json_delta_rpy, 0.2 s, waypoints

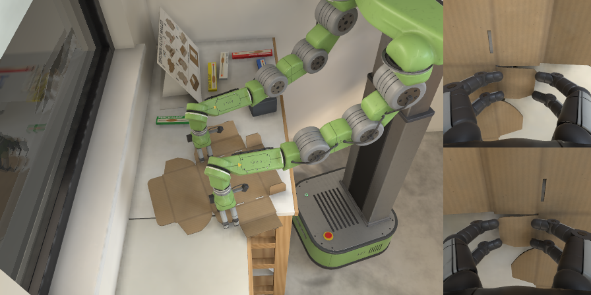R 647 -123 11, 0 -10 -100, -1 99 -10, 48, tips 18 -35 133, 18 29 131, -18 29 131, -18 -34 132. L 645 193 12, 0 10 -99, -1 99 10, 47, tips 18 34 133, 18 -29 131, -18 -29 130, -18 34 132. Base. Camera 787 946 1302, -13 -63 -76, -95 29 -8

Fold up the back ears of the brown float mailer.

{"right": {"position": {"x": -1.5, "y": 12.3, "z": 18.1}, "rotation": {"roll": 3.0, "pitch": 0.2, "yaw": 0.0}, "grip": 0.28, "thumb": {"thumb_x": 0.0, "thumb_y": 5.5, "thumb_z": -3.2}, "index": {"index_x": 0.0, "index_y": 3.0, "index_z": 0.0}, "middle": {"middle_x": 0.0, "middle_y": 3.0, "middle_z": 0.0}, "ring": {"ring_x": 0.0, "ring_y": 3.6, "ring_z": -2.1}}, "left": {"position": {"x": -0.1, "y": -12.4, "z": 18.1}, "rotation": {"roll": -3.0, "pitch": -0.1, "yaw": 0.0}, "grip": 0.28, "thumb": {"thumb_x": 0.0, "thumb_y": -5.2, "thumb_z": -3.1}, "index": {"index_x": 0.0, "index_y": -3.0, "index_z": 0.0}, "middle": {"middle_x": 0.0, "middle_y": -3.0, "middle_z": 0.0}, "ring": {"ring_x": 0.0, "ring_y": -3.2, "ring_z": -2.2}}, "base": {"forward": 0.1, "left": 0.0, "turn_left": 0.0}}
